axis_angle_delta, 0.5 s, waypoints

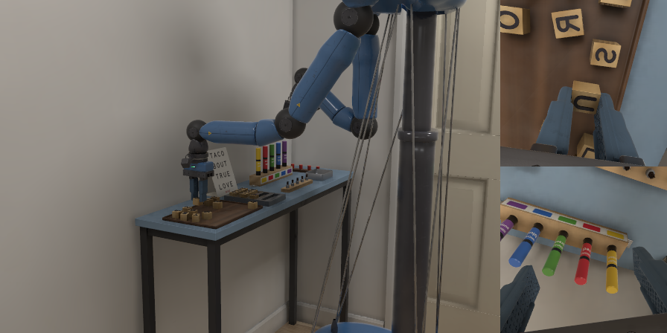R 372 -357 224, 29 -14 -95, -13 97 -19, 94. L 583 154 54, 0 0 -100, 94 -33 0, 25. Base. Camera -67 2035 531, 24 -95 -18, -97 -24 0

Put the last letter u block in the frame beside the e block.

right position: 0.0 0.0 0.0
left position: -5.4 -6.9 2.7; rotation: 0.12 0.99 0.08 0.2; gripper: 0.0
base: 0.0 0.1 0.0
